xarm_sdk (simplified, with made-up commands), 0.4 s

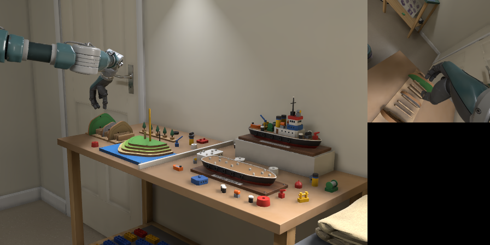R 628 -99 937, 8 -8 -99, 2 100 -8, 34, tips 15 22 124, 23 71 125, 7 71 126, -10 40 66, -21 40 59. Base. Camera -659 -1551 1279, 77 60 -21, 61 -79 0
arm.set_servo_cartesian([628.0, -98.8, 936.9, -175.5, 4.6, 179.1])
arm.set_gripper_position(300)
arm.move_thumb(15.1, 22.3, 124.4)
arm.move_index(23.3, 71.0, 125.4)
arm.move_middle(6.6, 71.3, 125.6)
arm.move_ring(-10.0, 39.9, 65.9)
arm.move_little(-21.2, 39.6, 59.4)
base.move(0.0, 0.0, 0.0)

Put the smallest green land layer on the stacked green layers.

arm.set_servo_cartesian([642.6, -69.9, 919.8, -179.2, 2.1, 170.3])
arm.set_gripper_position(298)
arm.move_thumb(15.1, 22.0, 124.3)
arm.move_index(23.4, 71.4, 125.5)
arm.move_middle(6.6, 71.4, 125.1)
arm.move_ring(-10.1, 39.9, 65.9)
arm.move_little(-20.9, 39.6, 59.5)
base.move(-0.1, 0.0, 0.0)
